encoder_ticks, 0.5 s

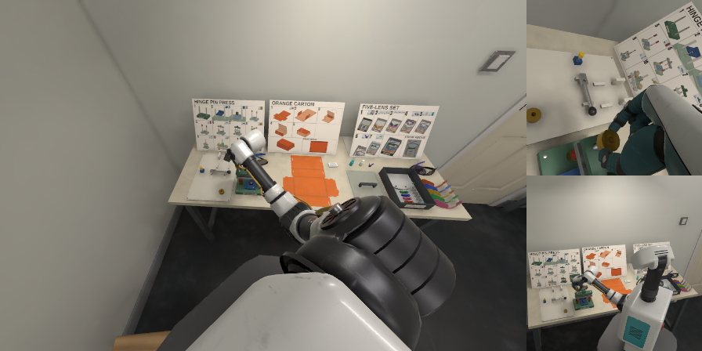R joints 19 17 93 17 -75 1, 539 -330 160, 0 0 -100, 100 1 0, 11, tips 15 29 124, 16 65 125, 6 45 63, -10 43 56, -22 42 50. Torso joints 454. Base. Head -41 51. Camera 49 -55 763, 47 -42 -78, -66 -75 0
2264,2242,3111,2243,1194,2054,11,15,29,124,16,65,125,6,45,63,-10,43,56,-22,42,50,454,0,0,2048,1577,2627

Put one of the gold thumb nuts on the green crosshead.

2259,2239,3095,2240,1215,2049,0,17,43,120,17,53,122,6,45,63,-10,44,55,-21,41,51,454,0,0,2048,1577,2627
